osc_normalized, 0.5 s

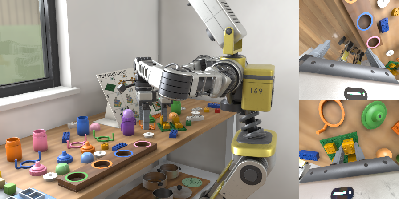R 399 -195 42, 0 0 -100, 51 -86 0, 31. L 310 290 173, 0 0 -100, 50 -87 0, 110. Base. Camera -157 1414 545, 36 -90 -23, -93 -37 0

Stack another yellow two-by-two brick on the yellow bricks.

[-0.005, -0.001, 0.006, -0.003, 0.005, 0.000, 0.62, 0.000, 0.000, 0.000, 0.000, 0.000, 0.000, -1.00, 0.000, 0.000, 0.000]
